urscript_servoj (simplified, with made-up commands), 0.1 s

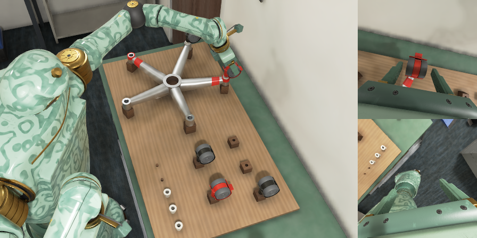R joints 122 60 -71 131 -111 141 -156, 332 -244 306, 0 0 -100, 0 -100 0, 110. L joints 104 73 -89 88 98 -89 73, 572 535 163, 37 23 -90, 50 -87 -1, 73. Torso joints 254. Base. Camera 577 -526 1189, -12 59 -80, 98 20 1
right: servoj([2.1299, 1.0556, -1.2434, 2.2886, -1.9393, 2.4586, -2.7285])
right: rq_move(0)
left: servoj([1.8074, 1.2799, -1.5596, 1.5350, 1.7065, -1.5558, 1.2705])
left: rq_move(85)
set_torso([0.254])
set_base([0.000, 0.000, 0.0000])

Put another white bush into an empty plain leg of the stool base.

right: servoj([2.1280, 1.0563, -1.2436, 2.2894, -1.9396, 2.4569, -2.7279])
left: servoj([1.9029, 1.2820, -1.5961, 1.5905, 1.7818, -1.6580, 1.3255])
set_base([0.000, 0.000, 0.0001])
